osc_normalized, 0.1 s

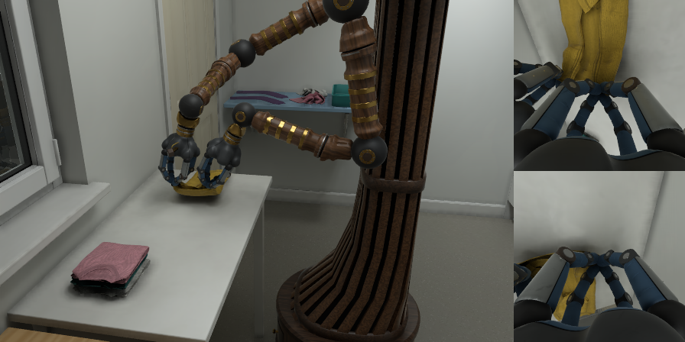R 650 199 880, 28 5 -96, 67 -72 16, 6, tips 0 -14 175, 8 -2 172, 0 11 173, -11 1 173. L 520 202 882, 47 3 -88, -63 -69 -36, 4, tips 0 13 176, 9 2 173, 1 -10 174, -12 -2 175. Base. Camera 82 1592 1521, 17 -91 -38, -98 -18 -1

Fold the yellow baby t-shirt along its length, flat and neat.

[0.001, -0.015, 0.024, 0.008, 0.000, 0.001, 1.00, 0.000, 0.000, 0.000, 0.000, 0.000, 0.000, 0.000, 0.000, 0.000, 0.000, 0.000, 0.000, 0.001, -0.016, 0.022, 0.009, -0.001, 0.000, 1.00, 0.000, 0.000, 0.000, 0.000, 0.000, 0.000, 0.000, 0.000, 0.000, 0.000, 0.000, 0.000, 0.000, 0.000, 0.000]
